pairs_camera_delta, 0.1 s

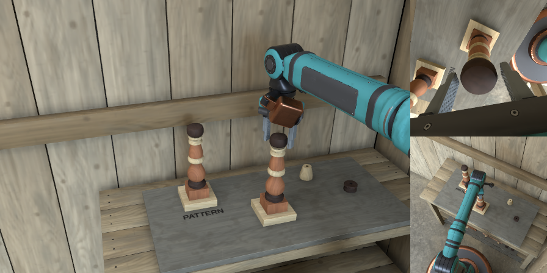R 202 9 1129, 1 88 48, 79 29 -55, 63. Camera 1602, -2 -88 -48

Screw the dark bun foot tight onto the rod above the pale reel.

position x=+0 y=+0 z=+0 rotation rx=-0.2 ry=-0.2 rz=-0.3 grip=-27
